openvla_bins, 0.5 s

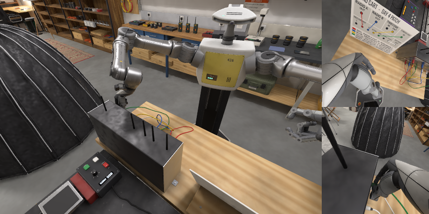R -216 30 853, -2 95 30, -67 -24 70, 0, tips 18 41 122, 19 61 123, 7 49 68, -11 46 60. L 431 54 527, -52 -6 85, 11 -99 0, 13, tips 16 -30 122, 18 -72 124, 6 -46 80, -11 -43 71. Base. Camera 1576, -3 -77 -64

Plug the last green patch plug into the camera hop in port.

129 127 129 128 128 128 0 129 128 128 128 128 128 128 128 128 128 128 128 128 128 128 128 128 128 31 128 128 128 128 128 128 128 128 128 128 128 128 128 128 128
